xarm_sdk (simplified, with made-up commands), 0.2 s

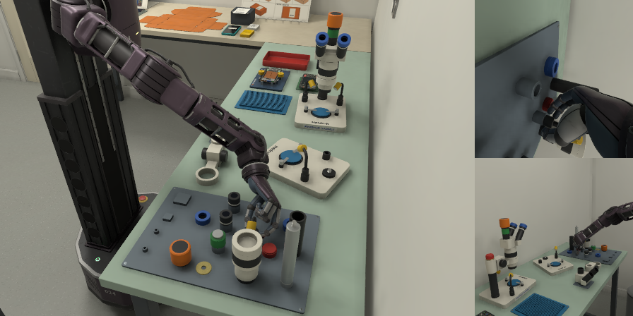R 607 -396 33, -22 -79 -57, 97 -26 -1, 23, tips 13 21 104, 20 57 105, 5 57 105, -8 34 55, -17 33 50. Base. Camera 732 -965 651, -23 78 -59, 96 28 0
arm.set_servo_cartesian([607.0, -395.9, 33.1, -178.8, 55.3, 76.1])
arm.set_gripper_position(244)
arm.move_thumb(12.7, 21.1, 104.2)
arm.move_index(20.0, 56.6, 105.3)
arm.move_middle(5.4, 56.9, 105.3)
arm.move_ring(-8.3, 33.5, 55.2)
arm.move_little(-17.4, 32.6, 50.0)
base.move(0.0, 0.0, 0.0)

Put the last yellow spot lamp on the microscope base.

arm.set_servo_cartesian([607.0, -395.9, 33.3, -178.8, 55.3, 76.1])
arm.set_gripper_position(167)
arm.move_thumb(12.7, 23.9, 104.3)
arm.move_index(20.0, 51.6, 105.3)
arm.move_middle(5.4, 51.9, 105.3)
arm.move_ring(-8.4, 33.6, 54.9)
arm.move_little(-17.1, 32.6, 50.2)
